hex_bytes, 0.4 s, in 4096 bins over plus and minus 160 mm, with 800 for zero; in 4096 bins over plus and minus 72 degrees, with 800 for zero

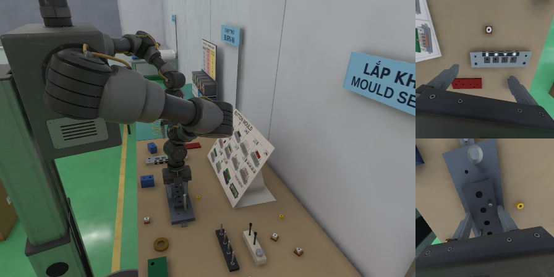R -124 690 827, 0 100 0, 97 0 25, 54. L -163 586 1149, 1 100 0, -100 1 -1, 110. Base. Camera 728, 0 46 89, 100 0 0

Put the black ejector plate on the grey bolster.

801800837800800800A09800800800800800800000800800800
